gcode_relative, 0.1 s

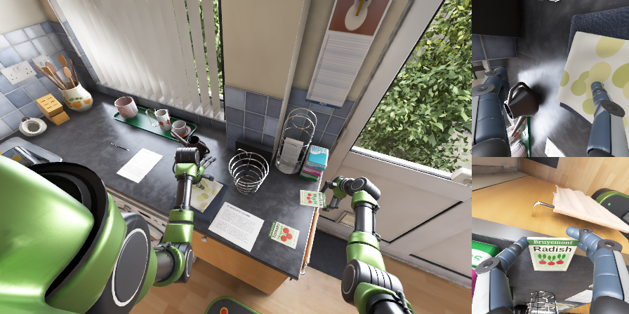R 704 -149 16, -4 23 -97, -93 -36 -5, 66, tips 0 -42 145, 12 32 146, -12 49 147. L 566 398 80, 66 0 -75, -75 0 -66, 126, tips 0 75 145, 12 -74 147, -12 -74 147. Camera 106 33 857, 59 28 -76, 42 -91 0

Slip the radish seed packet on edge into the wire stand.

T1 G91 G1 X-2.1 Y3.7 Z11.5 A-0.8 B-3.8 C4.2 S49.7
